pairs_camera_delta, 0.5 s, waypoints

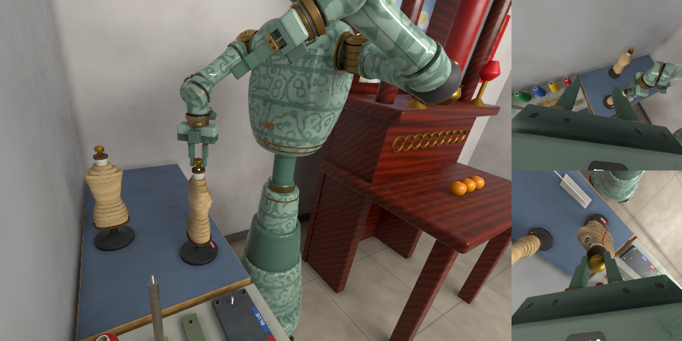R -178 -25 804, -8 90 42, 99 11 -6, 27. L -26 -183 469, -81 50 29, 7 -42 91, 58. Base. Camera 1485, 8 -91 -42

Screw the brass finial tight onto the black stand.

R: position x=-1 y=+0 z=-1 rotation rx=-4.9 ry=+55.5 rz=+26.2 grip=-27 | L: position x=+0 y=+0 z=+0 | base forward=+0 left=+0 turn_left=+0.0
